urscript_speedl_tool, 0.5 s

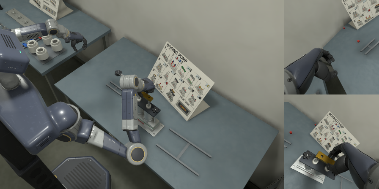R 5 993 768, 0 100 3, 66 -2 75, 20, tips 15 29 124, 24 63 125, 6 63 125, -10 43 56, -22 42 51. L -392 1015 1138, 0 100 0, -79 0 -61, 32, tips 15 -23 124, 23 -70 125, 6 -71 125, -10 -40 66, -21 -39 59. Base. Camera 2123, 0 79 61, 100 0 0

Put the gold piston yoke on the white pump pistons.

speedl(in_tool([0.000, -0.001, 0.025, 0.00, 0.00, 0.00]), a=5) # right
rq_move(242) # right
set_thumb([0.000, 0.000, 0.000]) # right
set_index([0.000, 0.000, 0.000]) # right
set_middle([0.000, 0.000, 0.000]) # right
set_ring([0.000, 0.000, 0.000]) # right
set_little([0.000, 0.000, 0.000]) # right
speedl(in_tool([0.000, 0.000, 0.000, 0.00, 0.00, 0.00]), a=5) # left
rq_move(168) # left
set_thumb([0.000, 0.000, 0.000]) # left
set_index([0.000, 0.000, 0.000]) # left
set_middle([0.000, 0.000, 0.000]) # left
set_ring([0.000, 0.000, 0.000]) # left
set_little([0.000, 0.000, 0.000]) # left
set_base([0.000, 0.000, 0.000])
